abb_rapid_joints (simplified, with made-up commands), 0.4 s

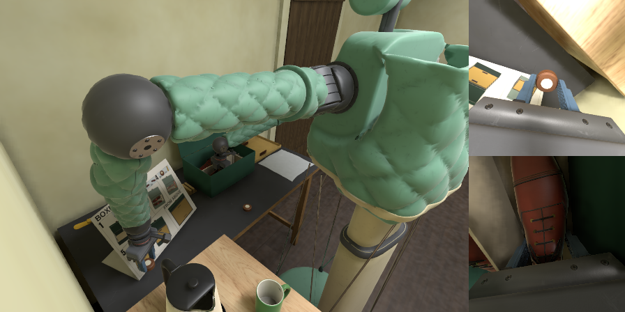R joints 60 0 -102 79 61 -75 160, 605 278 843, 1 0 -100, -96 -28 0, 64. L joints 52 111 -112 112 78 -32 -133, 198 784 926, 0 0 -100, -67 74 0, 42. Torso joints 929. Base. Camera -415 813 1707, 72 -44 -53, -51 -86 1
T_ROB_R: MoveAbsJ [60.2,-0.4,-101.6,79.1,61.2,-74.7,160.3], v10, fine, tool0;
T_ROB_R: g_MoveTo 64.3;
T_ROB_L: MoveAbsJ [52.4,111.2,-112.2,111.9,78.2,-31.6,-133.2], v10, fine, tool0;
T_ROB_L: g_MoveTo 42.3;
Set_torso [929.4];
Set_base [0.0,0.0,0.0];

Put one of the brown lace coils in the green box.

T_ROB_R: MoveAbsJ [60.6,-0.2,-101.2,79.9,61.5,-75.3,160.4], v20, fine, tool0;
T_ROB_R: g_MoveTo 79.3;
T_ROB_L: g_MoveTo 31.8;
